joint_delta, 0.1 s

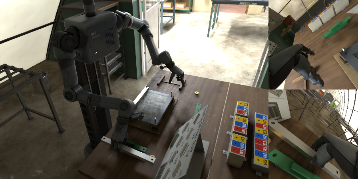R joints 1 12 -22 93 -25 -95 99, 476 -288 60, 0 0 -100, 21 -98 0, 22, tips 17 27 124, 25 65 125, 6 65 124, -14 64 121. L joints -14 69 -32 117 5 -47 78, 440 365 94, 0 0 -100, -96 -29 0, 63, tips 17 9 123, 28 -97 126, 6 -44 75, -13 -41 66. Torso joints 818. Base. Camera 991 -745 893, -54 62 -57, 78 63 -6

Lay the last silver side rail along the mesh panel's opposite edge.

R493523468576506476443485t504533487i499482493m500490496r500496499 L500500500501500499500499t500499500i500496498m500500499r500500499 B500500500
